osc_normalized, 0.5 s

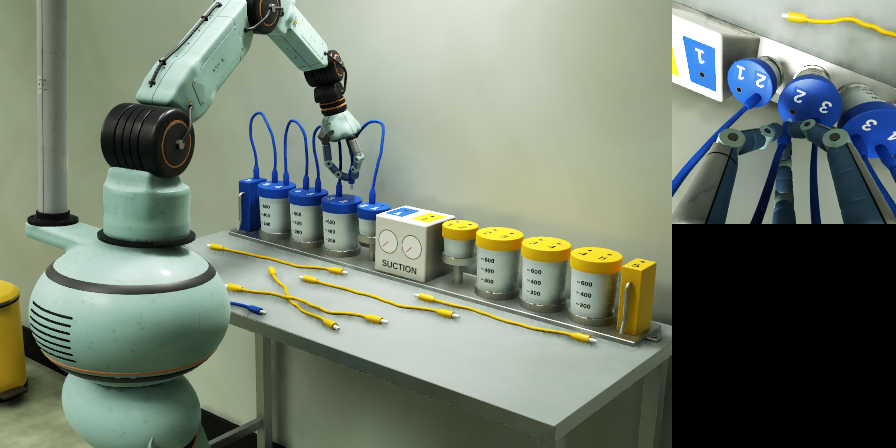R 646 106 201, 19 -18 -97, 21 97 -14, 8, tips 0 -10 145, 11 7 145, -11 7 145. Base. Camera -978 -1271 676, 72 63 -27, 66 -75 0

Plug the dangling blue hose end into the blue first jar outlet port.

[-0.027, -0.006, -0.093, 0.024, 0.022, -0.009, 0.38, 0.000, 0.000, 0.000, 0.000, 0.000, 0.000, 0.000, 0.000, 0.000, 0.000, 0.000, 0.000]
